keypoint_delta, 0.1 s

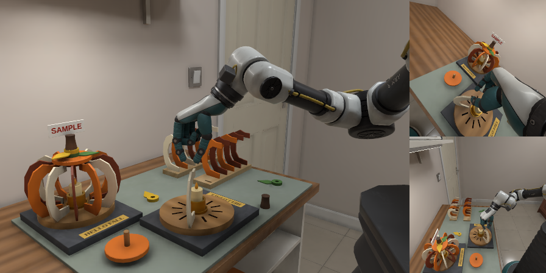R -30 217 661, -8 98 -16, -95 -3 30, 6, tips 15 32 124, 16 62 125, 6 44 73, -10 40 66, -22 40 59. Base. Camera 422, 0 25 97, 100 -1 0

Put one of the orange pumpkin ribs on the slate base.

R498497522497500500491499511t500499500i499500500m500500500r500500500l501500501 B500500500
